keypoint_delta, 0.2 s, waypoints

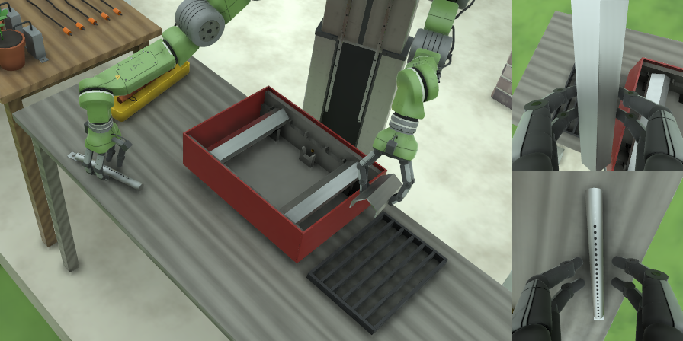R -302 1234 1151, 1 100 0, -49 0 -87, 42, tips 18 -29 146, 18 29 146, -18 29 146, -18 -28 146. L 359 1018 917, -19 86 -46, -88 6 48, 49, tips 18 32 146, 18 -33 146, -18 -33 146, -18 32 146. Base. Camera 1263, 6 73 69, 100 -8 0

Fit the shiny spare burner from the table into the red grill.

R501511500496500496500499504t500499499i500500500m500500500r500500500 L501499501513498493487500507t500466487i500548476m500548476r500452476 B500500500
